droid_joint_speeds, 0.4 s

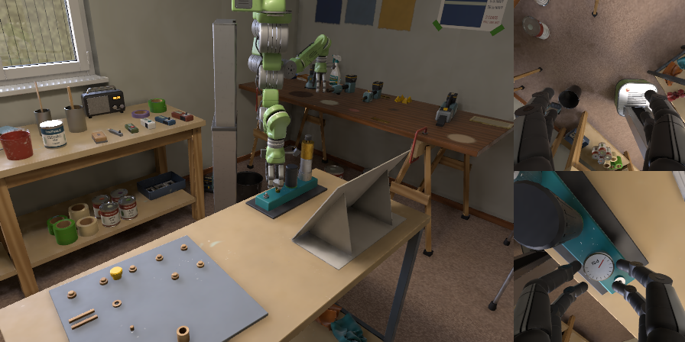R joints 90 -15 16 113 116 153 113, 82 -486 94, 0 0 -100, 6 -100 0, 50, tips 18 -34 147, 18 33 147, -18 27 146, -18 -26 145. L joints 38 -10 74 54 105 165 157, 416 457 233, 0 0 -100, 0 -100 0, 126, tips 18 74 147, 18 -74 147, -18 -74 147, -18 74 147. Torso joints 814. Base. Camera -44 -1734 751, 4 90 -44, 100 -4 2

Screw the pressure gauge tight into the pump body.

[-0.06, -0.08, 0.32, -0.28, 0.09, -0.11, -1.81, 0.60, 0.003, 0.001, 0.002, 0.000, 0.000, 0.000, 0.000, 0.000, 0.000, 0.000, -0.002, 0.002, 0.00, 0.00, 0.00, 0.00, 0.00, 0.00, 0.00, 0.00, 0.000, 0.000, 0.000, 0.000, 0.000, 0.000, 0.000, 0.000, 0.000, 0.000, 0.000, 0.000, 0.000, 0.000, 0.000, 0.000]
